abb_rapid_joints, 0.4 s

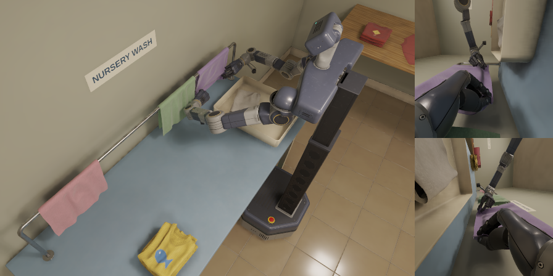R joints 34 47 -37 34 104 -83 -151, 619 -201 912, 63 50 -59, -35 86 36, 0, tips 14 37 125, 23 48 125, 5 48 126, -10 43 56, -22 41 51. L joints 24 65 -112 37 9 54 6, 637 34 902, 65 -53 -54, 41 85 -34, 0, tips 16 -40 124, 25 -47 125, 3 -46 125, -10 -43 56, -22 -42 51. Torso joints 655. Base. Camera -142 1134 2218, 34 -51 -79, -82 -57 3
T_ROB_R: MoveAbsJ [34.4,47.4,-36.9,33.6,103.6,-83.4,-150.9], vmax, fine, tool0;
T_ROB_R: g_MoveTo 0.0;
T_ROB_R: Set_thumb [14.3,37.1,125.0];
T_ROB_R: Set_index [23.0,48.3,125.0];
T_ROB_R: Set_middle [5.0,47.9,126.4];
T_ROB_R: Set_ring [-10.0,43.1,55.7];
T_ROB_R: Set_little [-21.7,41.4,50.8];
T_ROB_L: MoveAbsJ [23.8,64.7,-112.5,37.4,9.1,53.9,5.9], vmax, fine, tool0;
T_ROB_L: g_MoveTo 0.0;
T_ROB_L: Set_thumb [16.1,-40.2,124.1];
T_ROB_L: Set_index [25.2,-47.2,124.7];
T_ROB_L: Set_middle [2.6,-46.4,125.2];
T_ROB_L: Set_ring [-10.0,-43.1,55.8];
T_ROB_L: Set_little [-21.9,-41.7,50.8];
Set_torso [654.9];
Set_base [0.0,0.0,0.0];

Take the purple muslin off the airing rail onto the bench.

T_ROB_R: MoveAbsJ [40.3,42.5,-40.0,45.6,102.4,-81.4,-143.6], vmax, fine, tool0;
T_ROB_R: Set_thumb [16.9,57.6,117.5];
T_ROB_R: Set_index [20.4,39.0,121.0];
T_ROB_R: Set_middle [4.7,37.9,120.8];
T_ROB_R: Set_ring [-10.1,43.4,55.5];
T_ROB_R: Set_little [-21.0,40.6,51.4];
T_ROB_L: MoveAbsJ [31.3,66.8,-113.8,51.7,8.9,44.8,6.8], vmax, fine, tool0;
T_ROB_L: g_MoveTo 0.2;
T_ROB_L: Set_thumb [16.5,-57.4,117.6];
T_ROB_L: Set_index [21.2,-39.0,121.2];
T_ROB_L: Set_middle [4.8,-38.4,120.8];
T_ROB_L: Set_ring [-10.1,-43.3,55.7];
T_ROB_L: Set_little [-21.5,-41.7,50.7];
